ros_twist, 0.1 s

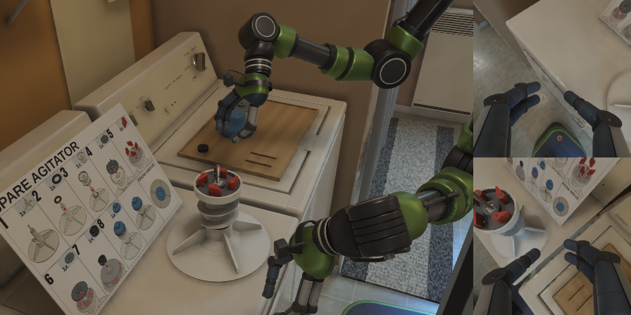R 594 124 215, 39 30 -87, 74 -67 10, 36, tips 0 -27 145, 12 26 146, -12 26 147. L 400 519 137, 39 31 -87, 62 -79 0, 36, tips 0 27 146, 12 -26 147, -12 -26 147. Base. Camera 341 1038 776, 21 -80 -56, -97 -26 1

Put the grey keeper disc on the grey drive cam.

right_twist: {linear: {x: 0.045, y: -0.244, z: -0.054}, angular: {x: 0.18, y: 0.15, z: -0.94}}
right_gripper: {position: 0.036}
right_thumb: {thumb_x: 0.000, thumb_y: 0.000, thumb_z: 0.000}
right_index: {index_x: 0.000, index_y: 0.000, index_z: 0.000}
right_middle: {middle_x: 0.000, middle_y: 0.000, middle_z: 0.000}
left_twist: {linear: {x: 0.000, y: 0.000, z: 0.000}, angular: {x: 0.00, y: 0.00, z: 0.00}}
left_gripper: {position: 0.036}
left_thumb: {thumb_x: 0.000, thumb_y: 0.000, thumb_z: 0.000}
left_index: {index_x: 0.000, index_y: 0.000, index_z: 0.000}
left_middle: {middle_x: 0.000, middle_y: 0.000, middle_z: 0.000}
cmd_vel: {linear: {x: 0.000, y: 0.000}, angular: {z: 0.00}}
